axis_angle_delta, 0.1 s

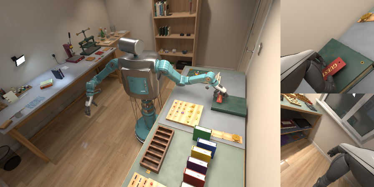R 464 -326 129, 0 0 -100, 100 0 0, 96, tips 15 -12 123, 21 106 124, 4 106 125. L 9 717 71, 0 4 -100, -11 -99 -4, 20, tips 17 -22 107, 17 -70 108, 6 -45 63. Base. Camera 1102 554 1014, -67 -38 -63, -37 92 -15

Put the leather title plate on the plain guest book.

left position: 0.7 -0.1 -1.1; rotation: 0.00 -0.01 1.00 0.5; gripper: 0.5; thumb: 0.0 -0.5 -0.2; index: 0.1 0.6 -0.2; middle: 0.0 0.0 0.0
base: 0.0 0.0 0.0
